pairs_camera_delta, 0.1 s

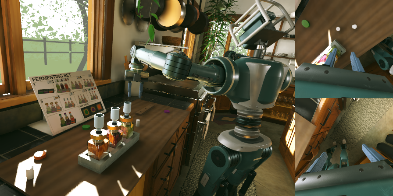R 554 -100 1344, -11 95 28, 90 -3 44, 110. L -63 -16 929, -10 95 28, 98 5 18, 43. Base. Camera 476, 11 -95 -28

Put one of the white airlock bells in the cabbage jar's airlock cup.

R: position x=+0 y=+0 z=+0 | L: position x=+11 y=+23 z=+57 rotation rx=+0.1 ry=+0.0 rz=+0.0 | base forward=+0 left=+0 turn_left=+0.0
